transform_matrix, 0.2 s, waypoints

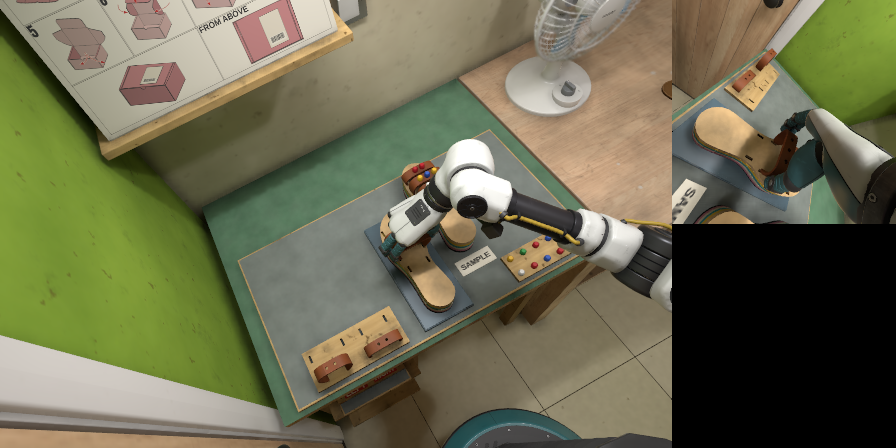R 477 -367 120, 10 -8 -99, 63 78 0, 75, tips 16 1 124, 24 91 126, 6 91 125, -10 43 56, -22 42 51. Base. Camera 348 -29 896, 33 -37 -87, -90 -40 -17
matrix: -0.770 0.630 0.099 0.477 0.624 0.777 -0.085 -0.367 -0.130 -0.003 -0.991 0.120; gripper: 0.075; thumb: 0.016 0.001 0.124; index: 0.024 0.091 0.126; middle: 0.006 0.091 0.125; ring: -0.010 0.043 0.056; little: -0.022 0.042 0.051
base: 0.000 0.000 0.000

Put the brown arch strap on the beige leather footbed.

matrix: -0.770 0.630 0.099 0.476 0.624 0.777 -0.085 -0.368 -0.130 -0.004 -0.992 0.113; gripper: 0.060; thumb: 0.015 0.011 0.126; index: 0.023 0.085 0.126; middle: 0.006 0.086 0.125; little: -0.021 0.041 0.051
base: 0.000 -0.001 0.000
